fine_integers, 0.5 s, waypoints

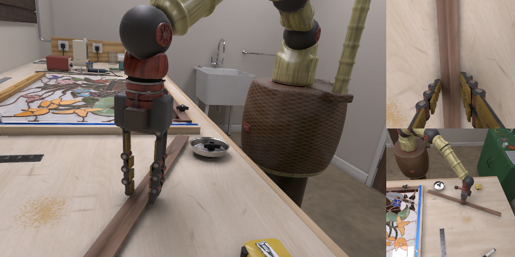R 660 506 931, 0 0 -100, -91 42 0, 37. Camera 701 966 1209, -26 -91 -32, -97 24 9
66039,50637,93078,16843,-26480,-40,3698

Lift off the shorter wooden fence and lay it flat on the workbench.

65920,50619,92500,16745,-26542,-62,2770
